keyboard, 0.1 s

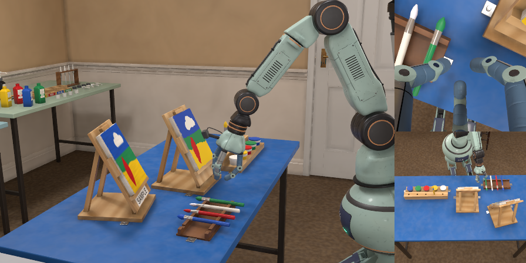R 68 515 1425, -32 95 0, 44 15 89, 29, tips 0 -23 147, 20 11 147, -20 11 147. Base. Camera 608, 0 25 97, 100 1 0

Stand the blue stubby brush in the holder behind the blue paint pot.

> a4 f2 s22 k1 q1 l4
